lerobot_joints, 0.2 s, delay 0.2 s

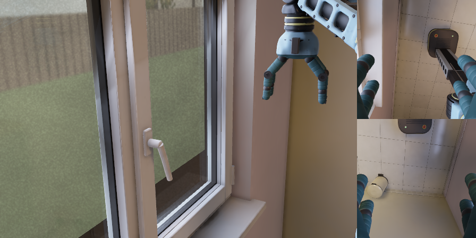R joints 153 5 -92 66 150 -115 -16, 285 19 1595, 0 0 -100, 0 100 0, 112, tips 19 -66 131, 19 66 131, -19 66 131, -19 -66 131. L joints 164 -7 123 61 19 115 -137, 349 417 1608, 0 0 -100, 1 -100 0, 98, tips 19 57 131, 19 -58 132, -19 -58 132, -19 58 132. Torso joints 931. Camera -479 309 1804, 86 41 -30, 42 -91 -3
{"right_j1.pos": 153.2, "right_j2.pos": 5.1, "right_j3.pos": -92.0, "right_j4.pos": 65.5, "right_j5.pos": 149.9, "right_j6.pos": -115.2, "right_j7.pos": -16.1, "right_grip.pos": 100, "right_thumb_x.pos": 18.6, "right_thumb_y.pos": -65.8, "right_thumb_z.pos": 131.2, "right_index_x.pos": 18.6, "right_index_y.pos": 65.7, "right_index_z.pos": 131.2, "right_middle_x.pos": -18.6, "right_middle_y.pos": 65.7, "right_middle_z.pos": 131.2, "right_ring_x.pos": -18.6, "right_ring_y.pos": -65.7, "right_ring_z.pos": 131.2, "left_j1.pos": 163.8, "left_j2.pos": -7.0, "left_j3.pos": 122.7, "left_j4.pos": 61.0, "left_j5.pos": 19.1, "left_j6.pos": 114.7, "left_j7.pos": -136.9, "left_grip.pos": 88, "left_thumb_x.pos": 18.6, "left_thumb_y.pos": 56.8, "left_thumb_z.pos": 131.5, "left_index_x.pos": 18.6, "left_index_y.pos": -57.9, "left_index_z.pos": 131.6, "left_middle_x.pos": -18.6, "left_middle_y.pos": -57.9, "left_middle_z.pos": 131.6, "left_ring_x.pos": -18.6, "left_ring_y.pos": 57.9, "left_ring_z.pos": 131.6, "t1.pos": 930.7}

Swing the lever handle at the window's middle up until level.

{"right_j1.pos": 153.2, "right_j2.pos": 5.1, "right_j3.pos": -92.0, "right_j4.pos": 65.5, "right_j5.pos": 149.9, "right_j6.pos": -115.3, "right_j7.pos": -16.1, "right_grip.pos": 100, "right_thumb_x.pos": 18.6, "right_thumb_y.pos": -65.8, "right_thumb_z.pos": 131.2, "right_index_x.pos": 18.6, "right_index_y.pos": 65.7, "right_index_z.pos": 131.2, "right_middle_x.pos": -18.6, "right_middle_y.pos": 65.7, "right_middle_z.pos": 131.2, "right_ring_x.pos": -18.6, "right_ring_y.pos": -65.7, "right_ring_z.pos": 131.2, "left_j1.pos": 162.3, "left_j2.pos": -7.4, "left_j3.pos": 120.7, "left_j4.pos": 61.3, "left_j5.pos": 20.7, "left_j6.pos": 114.6, "left_j7.pos": -136.7, "left_grip.pos": 61, "left_thumb_x.pos": 18.6, "left_thumb_y.pos": 40.6, "left_thumb_z.pos": 131.4, "left_index_x.pos": 18.6, "left_index_y.pos": -41.8, "left_index_z.pos": 131.4, "left_middle_x.pos": -18.6, "left_middle_y.pos": -41.8, "left_middle_z.pos": 131.4, "left_ring_x.pos": -18.6, "left_ring_y.pos": 41.8, "left_ring_z.pos": 131.4, "t1.pos": 930.7}
